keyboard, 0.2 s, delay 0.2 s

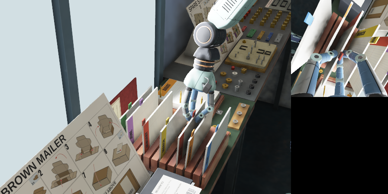R 146 745 997, -16 94 -31, -89 0 46, 6, tips 0 -14 147, 10 6 146, -6 4 147. Base. Camera 894, 0 56 83, 100 0 0

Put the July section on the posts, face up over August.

> d2 r24 w5 z15 thumb 0 6 -4 index -7 -4 -7 middle 6 -3 -7
